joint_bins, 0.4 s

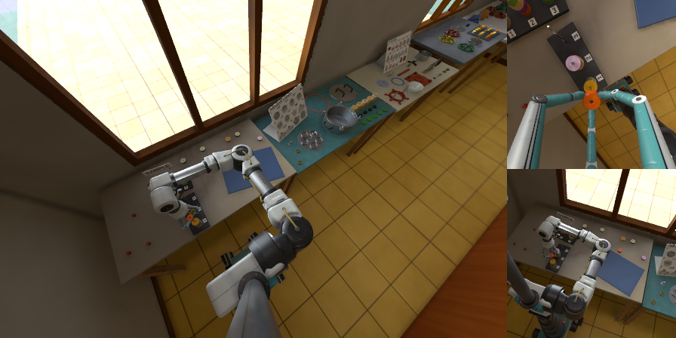R joints 85 8 -83 96 -95 97 60, 389 129 185, 0 0 -100, -89 -47 0, 30, tips 0 -21 199, 18 11 199, -19 11 199. Torso joints 446. Base. Camera 36 -38 1093, 40 -27 -88, -55 -83 0

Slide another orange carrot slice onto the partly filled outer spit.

126 129 126 128 125 125 128 22 128 128 128 128 128 128 128 128 128 128 128 128 128
